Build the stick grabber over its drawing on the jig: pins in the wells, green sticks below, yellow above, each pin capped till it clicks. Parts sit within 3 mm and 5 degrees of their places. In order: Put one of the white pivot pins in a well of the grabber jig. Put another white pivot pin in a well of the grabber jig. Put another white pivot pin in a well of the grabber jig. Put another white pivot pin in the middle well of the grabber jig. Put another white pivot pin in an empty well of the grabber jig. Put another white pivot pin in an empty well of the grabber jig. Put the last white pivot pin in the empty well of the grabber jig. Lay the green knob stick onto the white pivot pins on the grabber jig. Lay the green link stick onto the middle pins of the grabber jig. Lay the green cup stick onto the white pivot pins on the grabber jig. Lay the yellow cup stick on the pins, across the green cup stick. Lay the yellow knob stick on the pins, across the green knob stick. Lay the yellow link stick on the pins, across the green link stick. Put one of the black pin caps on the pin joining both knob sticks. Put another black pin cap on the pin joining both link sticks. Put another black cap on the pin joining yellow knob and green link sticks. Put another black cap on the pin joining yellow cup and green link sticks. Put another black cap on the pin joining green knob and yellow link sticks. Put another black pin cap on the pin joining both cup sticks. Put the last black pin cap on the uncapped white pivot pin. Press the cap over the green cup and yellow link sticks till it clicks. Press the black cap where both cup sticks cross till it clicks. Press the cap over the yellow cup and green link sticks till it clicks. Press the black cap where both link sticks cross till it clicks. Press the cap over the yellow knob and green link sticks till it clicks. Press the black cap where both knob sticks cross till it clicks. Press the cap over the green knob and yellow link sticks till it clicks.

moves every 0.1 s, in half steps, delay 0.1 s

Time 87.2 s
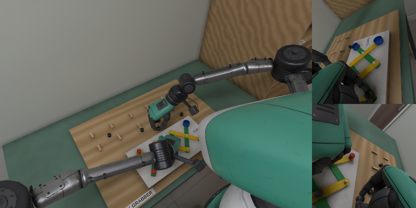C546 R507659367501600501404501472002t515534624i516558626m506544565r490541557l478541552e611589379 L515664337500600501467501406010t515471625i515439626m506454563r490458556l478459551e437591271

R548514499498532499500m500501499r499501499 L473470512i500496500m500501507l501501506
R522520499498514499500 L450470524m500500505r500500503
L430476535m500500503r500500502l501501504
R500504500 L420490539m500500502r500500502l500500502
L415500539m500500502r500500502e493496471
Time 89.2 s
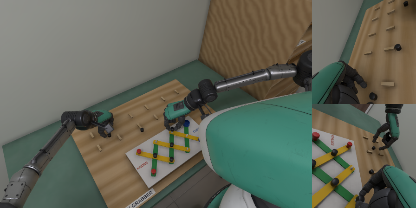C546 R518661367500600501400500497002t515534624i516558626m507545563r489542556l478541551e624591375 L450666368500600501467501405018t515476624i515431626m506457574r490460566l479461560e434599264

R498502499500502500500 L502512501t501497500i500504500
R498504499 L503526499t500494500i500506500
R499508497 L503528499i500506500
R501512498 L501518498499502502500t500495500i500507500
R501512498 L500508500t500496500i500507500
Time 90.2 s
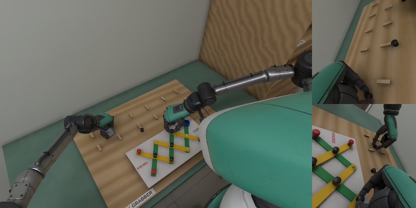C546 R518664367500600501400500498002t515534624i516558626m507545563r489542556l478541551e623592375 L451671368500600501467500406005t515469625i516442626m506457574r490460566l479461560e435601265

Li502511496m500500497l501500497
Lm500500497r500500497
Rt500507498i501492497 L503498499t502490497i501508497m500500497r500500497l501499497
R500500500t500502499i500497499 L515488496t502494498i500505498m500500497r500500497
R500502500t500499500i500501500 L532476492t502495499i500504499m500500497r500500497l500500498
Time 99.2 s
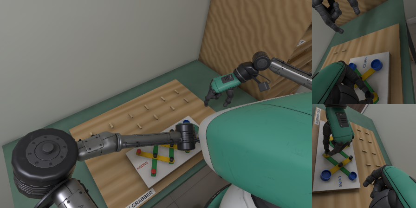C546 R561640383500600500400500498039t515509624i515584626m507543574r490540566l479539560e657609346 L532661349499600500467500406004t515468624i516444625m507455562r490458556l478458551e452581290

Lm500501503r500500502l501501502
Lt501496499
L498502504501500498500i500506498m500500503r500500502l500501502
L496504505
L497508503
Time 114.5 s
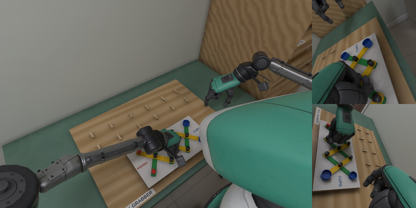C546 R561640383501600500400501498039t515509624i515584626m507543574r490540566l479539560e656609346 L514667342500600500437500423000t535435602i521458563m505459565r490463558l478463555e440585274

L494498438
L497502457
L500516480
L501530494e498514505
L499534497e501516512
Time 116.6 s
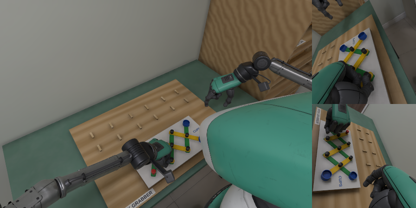C546 R561640383501600500400501498039t515509624i515584626m507543574r490540566l479539560e656609346 L502666334500600499437500423000t535435602i521458563m506459564r490463558l478463555e435584258

L480516506
L495530502
L499534497e497526507
L497532497e494532499
L494534493e496530500
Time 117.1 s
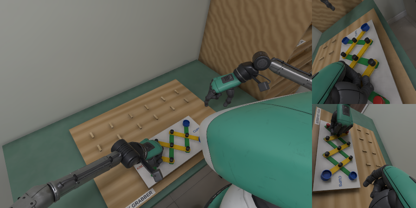C546 R561640383501600500400501498039t515509624i515584626m507543574r490540566l479539560e657609346 L498670335500600501437500423000t535435602i521458563m506460564r490463558l478463555e434589257

L494540493
hold
hold
L493538490
hold
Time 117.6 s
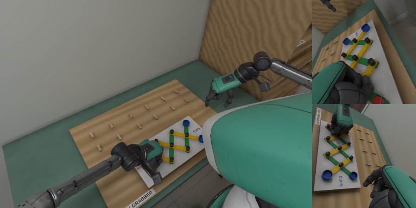C546 R561640382500600500400501498039t515509624i515584626m507543574r490540566l479539560e657609346 L499671335501600504436503423000t535435602i521458563m506461563r490463558l478463555e434590256

L493532490m499499502
L496504494m499498502
L498478499m499498502
L503472514
L504478530m501500500
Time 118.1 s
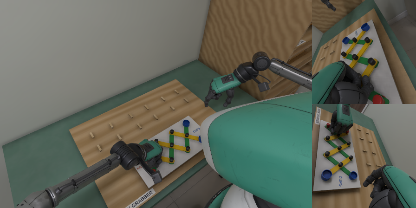C546 R561641383501600500400501498039t515509624i515584626m507543574r490540566l479539560e657609346 L498669335500600500437500423000t535435602i521458563m505459565r490463558l478463555e434589256

L506492551m501501499
L507496569e518494563
L505498563
L503502543
L501514518
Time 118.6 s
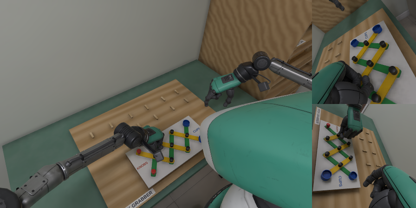C546 R561640383501600500400501498039t515509624i515584626m507543574r490540566l479539560e657609346 L499666348500600499437499423000t535435602i521458563m506459564r490463558l478463555e437588267

L500528504
L497534497
L497532497
L496536494
L495540491t500499500
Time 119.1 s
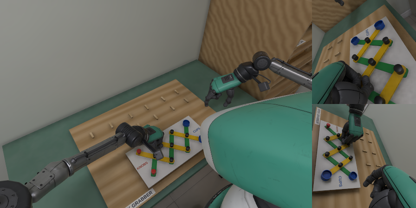C546 R561640382501600500400501498039t515509624i515584626m507543574r490540566l479539560e657609346 L499670351500600501437501423000t535435602i521458563m506460563r490463558l478463555e437590270

hold
Lm500499502
hold
hold
L497504492m499499503e504490506
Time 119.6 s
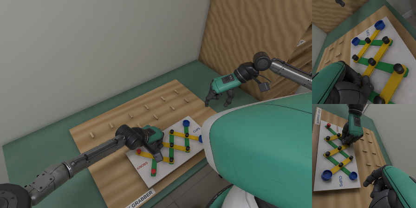C546 R561640382501600500400501498039t515509624i515584626m507543574r490540566l479539560e657609346 L499671351501600504437503423000t535435602i521458563m506460562r490463558l478463555e437591270

L497476492490498502500e504474500
L493464490493496501500m499499502e499476487
L485462480497494501500m500499500
L469460462500488500500m501500499
L453454449500482500500
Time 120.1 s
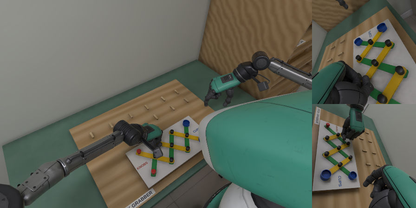C546 R561640383501600500400501498039t515509624i515584626m507543574r490540566l479539560e656609346 L498665349500600500439500421000t535435602i521458563m505459566r490463558l478463555e437587266

L447450442498480499500
L447450442497480501500e490492399
L447448442497480501500e497494398
L448448440498480499500e503504394
L447448442500482500500
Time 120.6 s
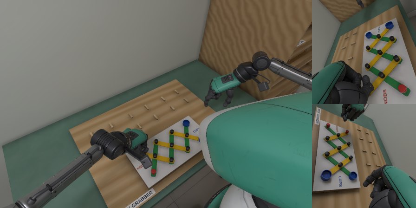C546 R561640383501600500400501498039t515509624i515584626m507543574r490540566l479539560e656609346 L484652334500600500454500411000t535435602i521458563m506459564r490463558l478463555e433585241

L448450444499482502500
L460460456497486501500
L473474471498490499500
L487486485
hold
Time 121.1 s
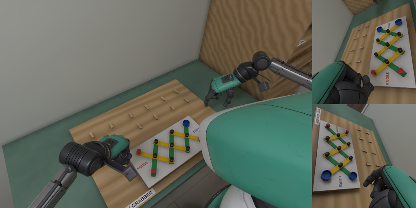C546 R561640383501600500400501498039t515509624i515584626m507543574r490540566l479539560e656610346 L473641321501600500467501406000t535435602i521458563m506459564r490463558l478463555e436591219

hold
hold
Lt500501501i500502504m500501500
Lt498513511i500505526m500502512r500501504l501500501
Lt495538523i501488553m499490540r500501528l502504514
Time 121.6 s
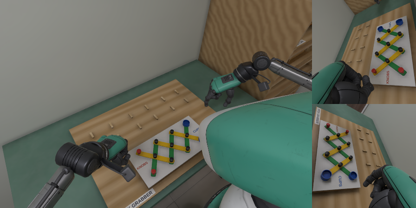C546 R561640383501600500400501498039t515509624i515584626m507543574r490540566l479539560e656610346 L473640321501600500467500406000t535436603i521460566m506460565r490463558l478463555e436591219

Lt490561521i502449558m499459557r498480556l500494539
Lt484560509i503438538m498436546r497437557l495461552
Lt485543499i500447507m499444521r498435535l491430532
Lt489521496m500469503l494439507
Lm500489499r500481498l496469493
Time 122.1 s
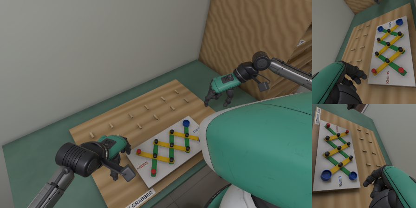C546 R561640383501600500400501498039t515509624i515584626m507543574r490540566l479539560e656610346 L473640321501600500467500406085t520504625i523404627m504405626r487414624l476428610e436591219

Lr500490498l501491495
hold
Ll500498499
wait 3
Ll500501501
hold
Ll500500501
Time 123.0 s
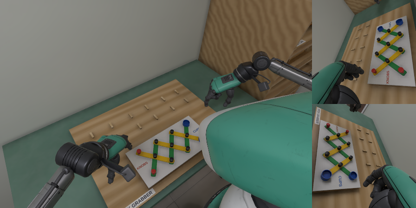C546 R561640383501600500400501498039t515509624i515584626m507543574r490540566l479539560e656610346 L473640321501600500467500406096t515512623i521395624m504394625r488393621l472395602e436591219

hold
hold
hold
hold
hold
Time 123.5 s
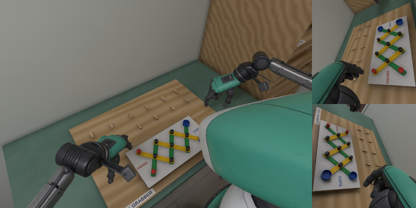C546 R561640383501600500400501498039t515509624i515584626m507543574r490540566l479539560e656610346 L473640321501600500467500406096t515512623i521395624m504394625r488393621l472397603e436591219

done
